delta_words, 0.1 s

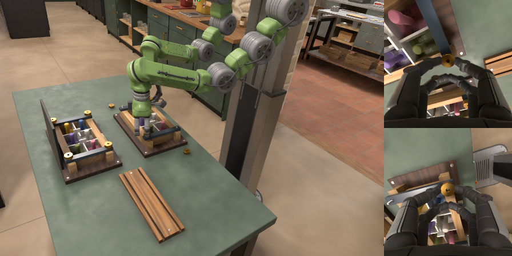R -142 611 1133, 0 100 0, 94 0 35, 18, tips 18 -17 146, 18 17 146, -18 5 142, -18 -5 142. L -141 608 865, 0 100 0, 17 0 -99, 19, tips 18 17 146, 18 -18 146, -18 -5 142, -18 5 142. Base. Camera 697, 5 55 83, 100 -9 0

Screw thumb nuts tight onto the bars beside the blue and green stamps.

R left 9 cw 31 close 15t501519492i500473488m500484491r500515492 L right 2 away 9 cw 31 close 15t500480491i500531484m500518490r500483491 B500500500
